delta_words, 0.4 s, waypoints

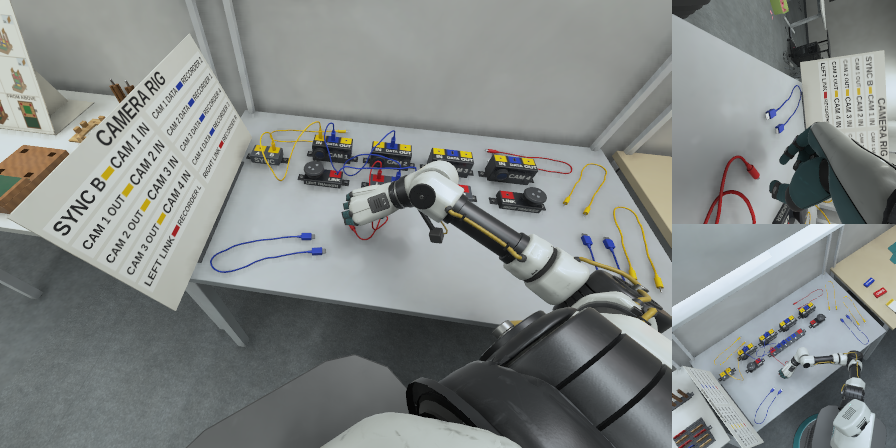R 63 558 447, -25 81 53, -90 0 -43, 13, tips 15 27 125, 15 66 126, 7 44 75, -10 40 66, -21 39 60. Base. Head -29 50. Camera 1403, 2 80 60, 100 -3 0

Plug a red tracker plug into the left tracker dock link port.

R left 1 down 50 away 6 tipaway 16 tipleft 8 close 1t500501500i500500500m500500500r500500500l500500500 B500500500
